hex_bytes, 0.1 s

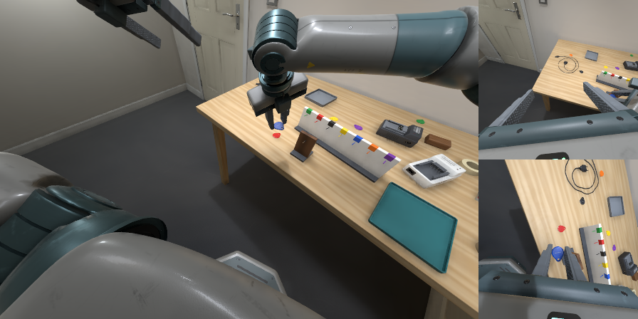R 121 317 411, 24 89 38, 91 -34 24, 31. L -164 123 491, 41 65 64, 89 -16 -42, 128. Base. Camera 469, 0 78 63, 100 0 0

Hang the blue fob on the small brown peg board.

7BF8067EF78580D68FCEA800800800800800800000800800800
